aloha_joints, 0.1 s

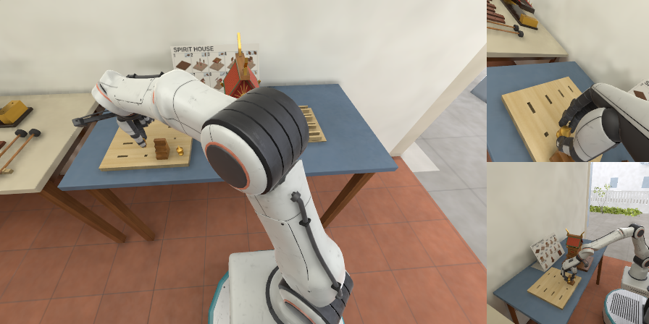R joints -47 23 86 -32 43 23, 569 500 100, 1 1 -100, 90 43 1, 16, tips 22 46 176, 34 84 178, 8 83 177, -14 61 80, -31 59 72. Torso joints 354. Base. Head -4 51. Camera 18 154 615, 63 -5 -78, -7 -100 0
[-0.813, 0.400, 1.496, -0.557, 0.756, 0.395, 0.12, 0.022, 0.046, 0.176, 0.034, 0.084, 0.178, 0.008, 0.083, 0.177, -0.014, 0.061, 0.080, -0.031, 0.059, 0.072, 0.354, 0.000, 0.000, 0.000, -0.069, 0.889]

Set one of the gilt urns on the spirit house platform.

[-0.806, 0.274, 1.611, -0.670, 0.832, 0.536, 0.01, 0.023, 0.060, 0.172, 0.033, 0.076, 0.175, 0.009, 0.077, 0.174, -0.014, 0.061, 0.080, -0.030, 0.059, 0.073, 0.354, 0.000, 0.000, 0.000, -0.070, 0.889]
